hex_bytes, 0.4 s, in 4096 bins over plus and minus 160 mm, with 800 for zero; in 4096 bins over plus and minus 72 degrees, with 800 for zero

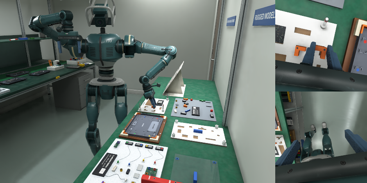R -425 151 1235, 0 100 0, -100 0 3, 110. L 131 561 1338, 39 91 -11, -28 1 -96, 27. Base. Camera 616, 0 32 95, 100 0 0

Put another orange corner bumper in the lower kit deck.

8008008008008008000007AC8098B5800800800FFF800800800
